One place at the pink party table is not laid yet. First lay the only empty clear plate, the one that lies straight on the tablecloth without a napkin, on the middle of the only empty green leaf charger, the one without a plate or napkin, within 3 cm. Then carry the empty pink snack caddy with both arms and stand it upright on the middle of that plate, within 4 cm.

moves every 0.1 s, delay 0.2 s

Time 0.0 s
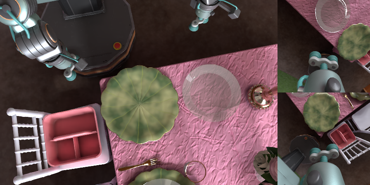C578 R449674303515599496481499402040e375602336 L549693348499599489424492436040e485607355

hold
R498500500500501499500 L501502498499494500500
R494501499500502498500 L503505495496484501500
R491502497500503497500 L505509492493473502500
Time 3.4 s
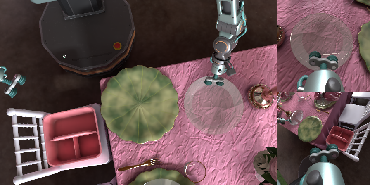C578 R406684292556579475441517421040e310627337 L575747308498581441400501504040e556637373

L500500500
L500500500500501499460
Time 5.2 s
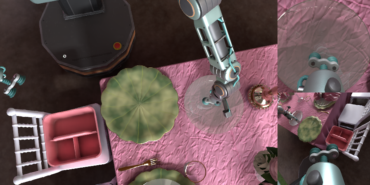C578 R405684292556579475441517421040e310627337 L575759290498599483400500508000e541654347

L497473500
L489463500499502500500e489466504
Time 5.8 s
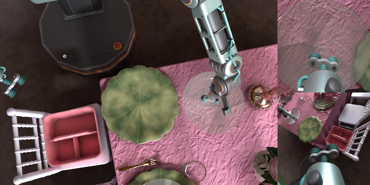C578 R405684292556579475441517421040e310626337 L566742290498598483401501514000e534638349

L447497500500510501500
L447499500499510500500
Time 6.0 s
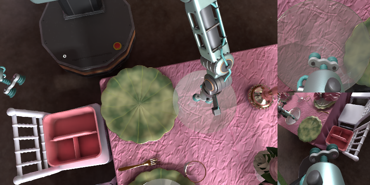C578 R405684292556579475441517421040e310626337 L555741290497599484402500521000e529633348

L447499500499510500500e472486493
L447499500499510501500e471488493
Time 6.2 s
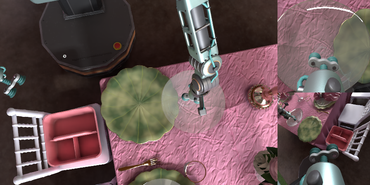C578 R406684292556579475441517421040e310626337 L544740290496599484404500528000e524629347

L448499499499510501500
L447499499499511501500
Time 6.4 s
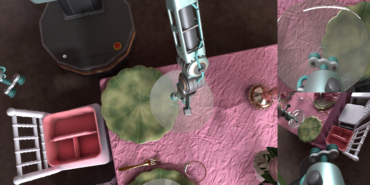C578 R405684292556579475441517421040e310626337 L533740291495599484406501535000e517627345

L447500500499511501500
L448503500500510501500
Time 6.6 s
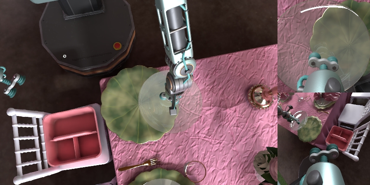C578 R406684292556579475441517421040e310626337 L521740291493599484409501542000e511625344

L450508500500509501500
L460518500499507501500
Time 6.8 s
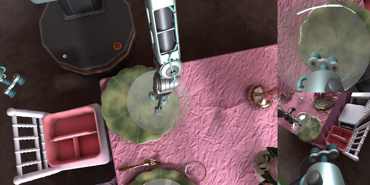C578 R405684292556579475441517421040e310626337 L510741291492599485413500549000e505624343

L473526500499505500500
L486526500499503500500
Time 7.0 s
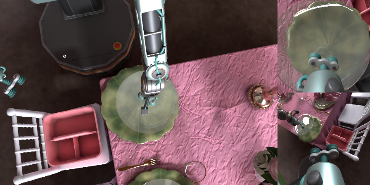C578 R405684292556579475441517421040e310626337 L501744291491599486416500554000e501625341

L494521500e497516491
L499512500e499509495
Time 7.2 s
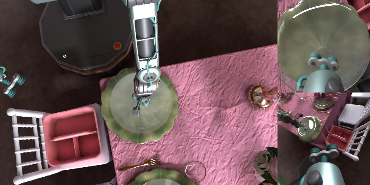C578 R405684292556579475441517421040e310626337 L498750291491599486417500556000e499630338

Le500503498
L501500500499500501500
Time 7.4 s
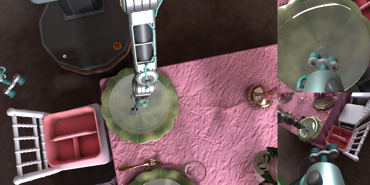C578 R406684292556579475441517421040e310627337 L497753291491599486417500556000e498632337

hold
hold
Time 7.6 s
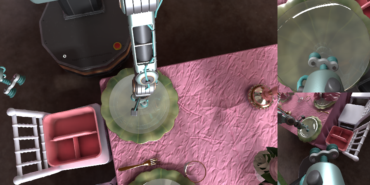C578 R405684292556579475441517421040e310626337 L497753291491599486417500556000e498632337

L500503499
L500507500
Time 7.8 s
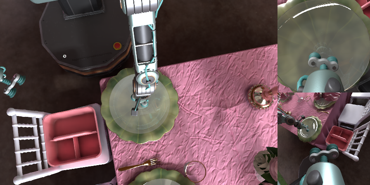C578 R406684292556579475441517421040e310626337 L498753291491599486417500556000e499632337

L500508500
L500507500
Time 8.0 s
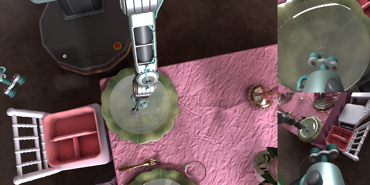C578 R405684292556579475441517421040e310626337 L497754291491599486417500556000e499633336

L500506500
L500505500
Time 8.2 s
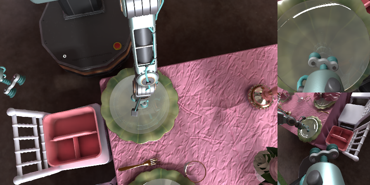C578 R406684292556579475441517421040e310626337 L497756291491599486417500556000e499634335

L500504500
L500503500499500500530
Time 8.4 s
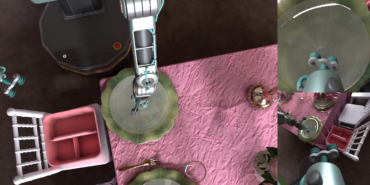C578 R405684292556579475441517421040e310626337 L497757291491599486417500556000e499635335

hold
hold
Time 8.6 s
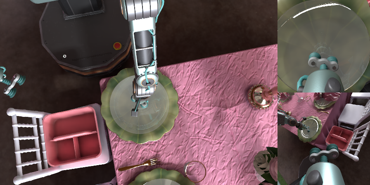C578 R406684292556579475441517421040e310626337 L497758291491599486417500556000e499636335

hold
L500500500500500501500
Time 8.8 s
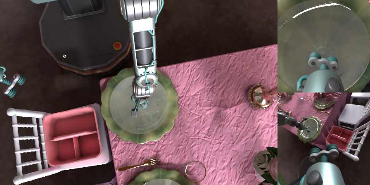C578 R405684292556579475441517421040e310626337 L497758291491599486417501556040e499636335

hold
hold
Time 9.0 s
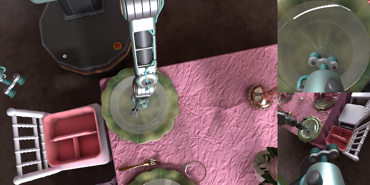C578 R406684292556579475441517421040e310626337 L497758291490598486417500556040e499636335

hold
R497512501498501497500 L500485501497500503500
R494526503497503495500 L499471502495499507500
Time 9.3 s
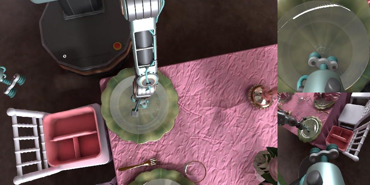C578 R406684292556579475441517421040e310626337 L497758291490598486417500556040e499636335

R490538506495505493500 L492464505492499511500
R489544507494506492500 L483469508490499514500
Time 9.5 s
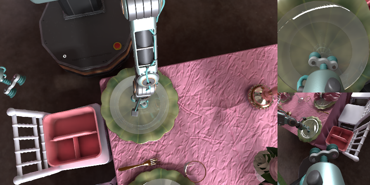C578 R405688292557577473440517422040e307630337 L498754291487598483417499556040e503631338

R488548507494506491500 L474480510488498515500e521486515
R488549507494506490500 L468491512488498516500e519498508
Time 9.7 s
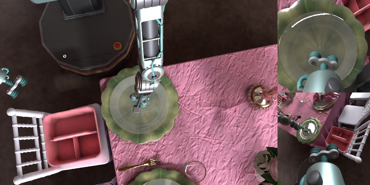C578 R403696293560573468438518423040e302637336 L495747293479595477417495555040e508626342

R488548507494507489500 L464498513488498516500e520507503
R490545506495509488500 L463501513488498516500
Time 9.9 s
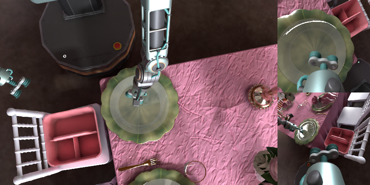C578 R401706295564568463436519425040e297647337 L489743295470590469417491555040e511625344

R492539505497511487500 L463501514488498516500
R494533504498511486500 L463502514488498516500
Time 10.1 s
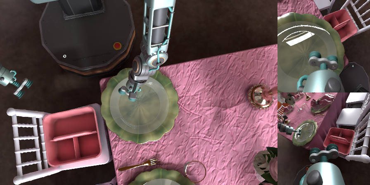C578 R399716296567560457434521428040e293658338 L482743298460583461417486554040e516627344

R495527503499511486500 L462502513488498515500
R496524502499511486500 L461503513488497515500
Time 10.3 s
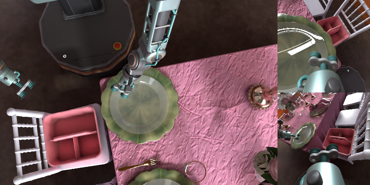C578 R397724297569553450431527433040e291666340 L474743301452574453418481555040e520633343

R497520502500511486500 L459505512489496516500
R498518501500512486500 L458507511489495516500
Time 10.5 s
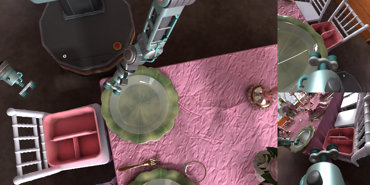C578 R396729297569546444429533438040e290672340 L466743304445564446420477555040e524641341

R499516501500512486500 L457508510489494515500
R499515501500511486500 L455510510489492514500
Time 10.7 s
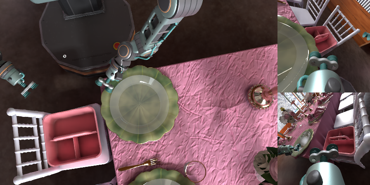C578 R396733298569539439427540444040e292678338 L457744306440553440421472554040e526653338

R500513500500511486500 L453513508489491514500e484590491
R500512500500512486500 L453515506490489514500e473595497
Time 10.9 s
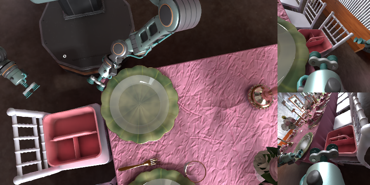C578 R395737298567533433427548451040e294685336 L448746308438542433421468553040e526670335

R500512500501512485500 L456515504491488513500e473598510
R499512500501512485500 L462513503492486511500e475597524
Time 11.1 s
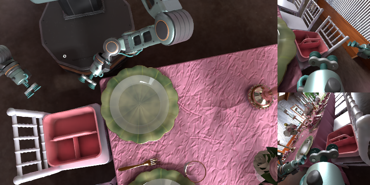C578 R395739298564527428429555457040e298692334 L438748310440531426421464549040e521688334

R500511501501512486500e515539502 L471510501492485510500e475588533
R500511501501511486500e513541508 L477507500493484509500e472577538
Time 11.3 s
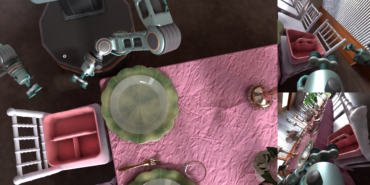C578 R395742298561521423432563463040e301699332 L429751310445522419420459544040e516708339

R499512500501511486500e513541512 L484504498494483508500e474571546
R499512500501512487500e515539513 L491502496494482507500e474565553
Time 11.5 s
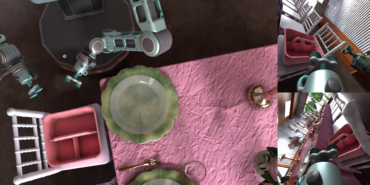C578 R395744298556516419435570469040e304707334 L424753310453514413418455536040e510724346

R500512501501512487500e516539515 L498501495495481505500e473556556
R500512501501512486500e515538519 L501499494496481504500e468546553
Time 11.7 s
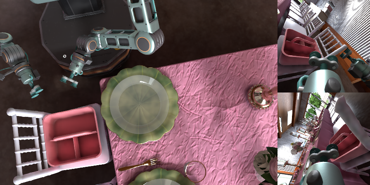C578 R395747298551511414441577475040e307715337 L421754309464509407417452527040e506738357

R500514500501512486500e513539526 L502499493496481504500e463537549
R500515499501511486500e513538530 L503500492496481504500e459528543
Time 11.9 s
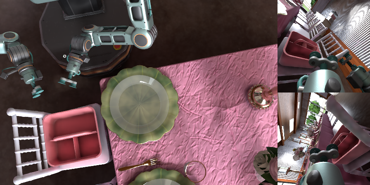C578 R395749298544507411446582480040e310723340 L421754308477506403415449517040e500748368

R500517498501511487500e514534529 L504503491496482504500e458520536
R500519496501510489500e516529525 L504506490496483504500e459513529
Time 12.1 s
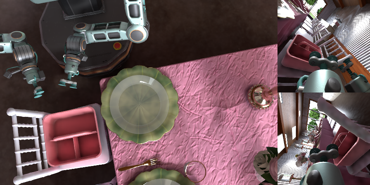C578 R395752298537504407454588485040e312731347 L422754306491504400415447506040e491754377

R501521495500507492500e514523521 L503512489497487503500e466507522
R501520494500505495500e511517516 L502516490498492502500e476504516
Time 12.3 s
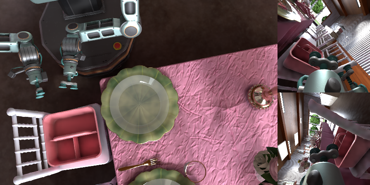C578 R395756297530501405461592489040e316737352 L424755304504502400417445496040e483757383

R501513496e506509509 L501512494e488502509
hold
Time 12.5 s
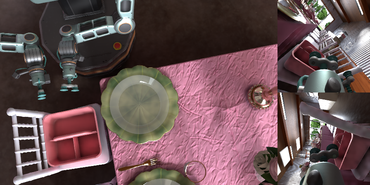C578 R395761296526500403466594491040e318741356 L424758302512500401418443490040e478758387

hold
L499500500500500500500
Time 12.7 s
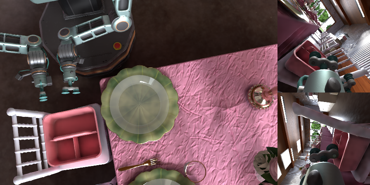C578 R396763295524500403467594491040e319742356 L425760301514500401419443489040e477758388

hold
hold
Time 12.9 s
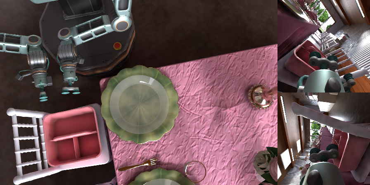C578 R396763295524500403467594491040e319742356 L425760301514500401419443489040e477758388

R500500500
R500503500e499503500 L500503500e500504500
R500509500e499509500 L500509500e500510500
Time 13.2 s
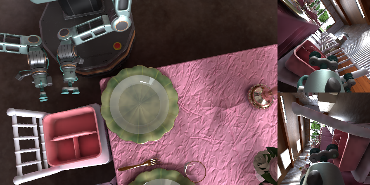C578 R396763295524500403467594491040e319742356 L424760301514500401419443489040e476758388

R500516500e499516500 L500516500e500517500
R500522500e500521500 L500521500e500521500
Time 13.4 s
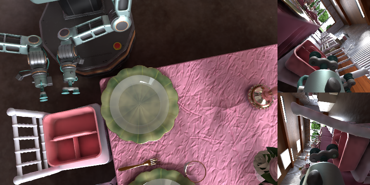C578 R396764295525500403467594491040e319744356 L424762301514500401419443489040e476759388

R500526500e501523501 L500526500e500522500
R500526500e501523501 L500526500e500522500
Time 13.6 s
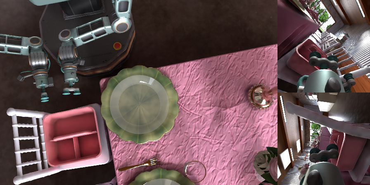C578 R396769295525500403467594491040e319748356 L424767301514500401419443488040e476764388

R500524500e501522500 L500525500e500522501
R500521500e500521500 L500521500e500522500
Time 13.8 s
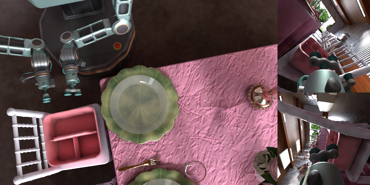C578 R395775295524500403467594491040e319753357 L424773301514500401419443489040e476768388

R500520500e500521500 L500519500e500521500
R500520500e500521500 L501520500e500521500
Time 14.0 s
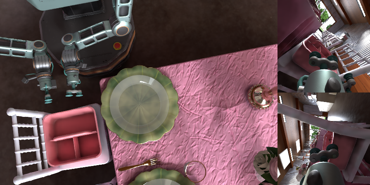C578 R395779295525500403467594491040e319757357 L424777301514500401419443489040e476773388

R500521500e500521500 L501521500e500521500
R500520500e500521500 L500521500e500521500
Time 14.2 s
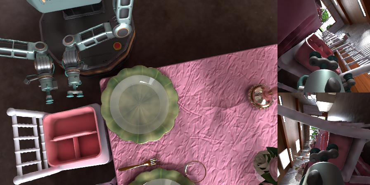C578 R395784295524500403467594491040e319762357 L424782301514500401419443489040e476777388

R500521500e500521500 L500521500e500521500
R500521500e500521500 L500521500e500521500
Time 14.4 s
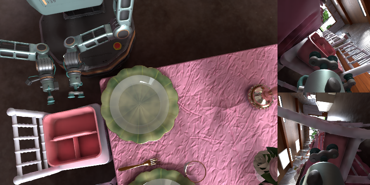C578 R395788295525500403467594491040e319766357 L425786301514500401419443489040e476782388

R501520500e500521500 L500520500e500521499
R500520500e500521500 L500520500e500521499
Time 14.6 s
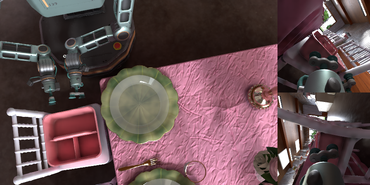C578 R395793295525500403467594491040e319771357 L425791301514500401419443489040e476786388

R500518500e499520499 L500517500e500521499
R500512500e498517499 L500512500e501518499
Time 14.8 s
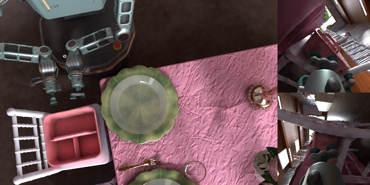C578 R396797295525500403467594491040e319775357 L424795301514500401419443489040e476791388

hold
hold
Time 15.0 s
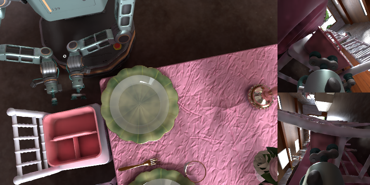C578 R396800295525500403467594491040e319779356 L424798301514500401419443489040e477795388

R500500500
hold
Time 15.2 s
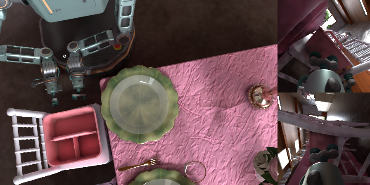C578 R395800295525500403467594491040e318779356 L425798301514500401419443489040e477795387

hold
R502500487500500500460e501501501 L502500487500500500460e497500502
